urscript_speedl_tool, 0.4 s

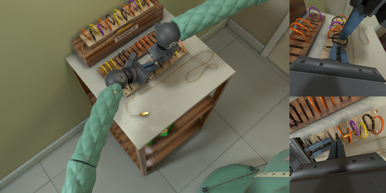R 45 952 610, -9 98 15, 86 0 50, 3. L 15 981 596, 70 43 57, 63 0 -78, 9. Camera 1017, -2 91 42, 100 2 0

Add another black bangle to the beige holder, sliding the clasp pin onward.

speedl(in_tool([0.000, 0.000, 0.005, 0.02, -0.01, 0.00]), a=5) # right
rq_move(213) # right
speedl(in_tool([0.000, 0.000, 0.000, 0.00, 0.00, 0.00]), a=5) # left
rq_move(233) # left
